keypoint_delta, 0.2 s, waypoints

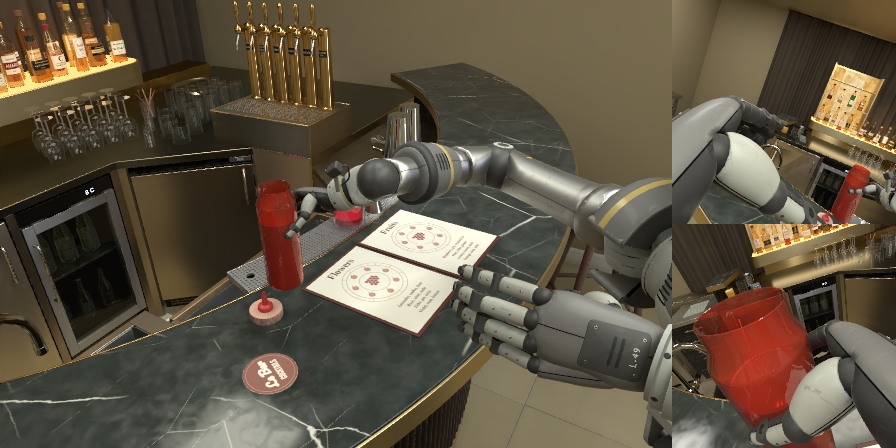R -125 479 845, -72 56 -41, -50 0 87, 67, tips 12 2 105, 16 83 106, 3 81 105, -11 78 103, -24 79 90. L 142 272 356, -22 32 92, 94 32 11, 81, tips 13 10 103, 18 -89 104, 3 -89 105, -11 -90 102, -24 -88 86. Camera 1786, -2 50 87, 100 5 0

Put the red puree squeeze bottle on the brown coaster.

R488499457511500498512500463t504539493i501486502m501486499r501495500l500501500 L501500500
